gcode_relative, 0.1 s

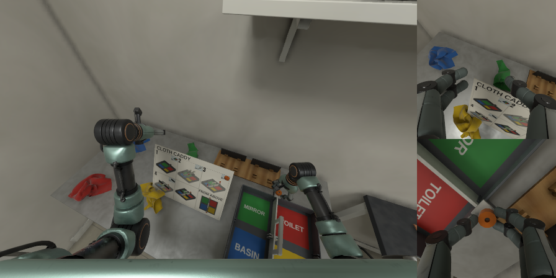R 406 -379 877, 0 0 -100, 91 41 0, 22, tips 0 -21 145, 12 20 147, -12 16 146. L 545 237 1191, 69 0 -72, 0 -100 0, 59, tips 0 39 146, 12 -38 147, -12 -38 147. Base. Head 0 49. Camera 132 -2 1620, 66 0 -75, 0 -100 0

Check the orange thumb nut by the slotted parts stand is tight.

T1 G91 G1 X-0.5 Y0.3 Z-0.1 A0.2 B0.0 C-3.3 S7.7
T2 G91 G1 X0.0 Y-0.4 Z0.1 A0.0 B0.0 C0.0 S60.1
